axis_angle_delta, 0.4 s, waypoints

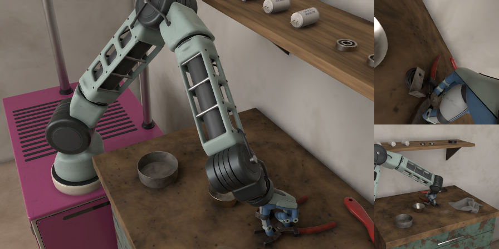R 835 243 13, 30 1 -95, -2 100 1, 18, tips 13 17 105, 13 59 106, 6 37 63, -8 34 55, -18 33 50. Camera 1228 -186 682, -72 37 -58, 46 89 0

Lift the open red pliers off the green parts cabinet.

position: 0.0 0.0 0.0; gripper: 1.2; thumb: 0.0 0.8 0.0; index: 0.0 0.1 0.0; middle: 0.0 0.0 0.0; ring: 0.0 0.0 0.0; little: 0.0 0.0 0.0
